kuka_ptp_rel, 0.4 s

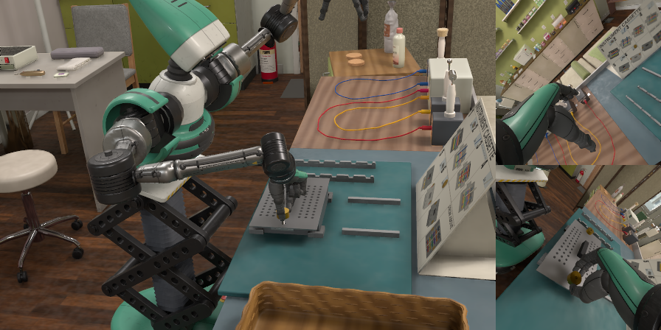R joints 115 72 -95 98 129 -83 -73, 476 -270 88, 1 0 -100, -15 99 0, 23, tips 15 28 124, 23 67 126, 6 65 125, -10 43 55, -22 42 51. L joints 140 56 -68 91 89 -111 35, 480 280 410, 0 0 -100, -100 0 0, 96, tips 15 12 123, 21 -106 124, 4 -106 125, -13 -107 122, -28 -104 102. Torso joints 148. Base. Camera 893 -1366 765, -37 82 -43, 92 38 -8

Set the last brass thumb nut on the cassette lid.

R: PTP_REL {A1 -1.01, A2 0.24, A3 -0.21, A4 0.23, A5 -0.40, A6 0.87, A7 -0.70}
R: GRIP(7.9)
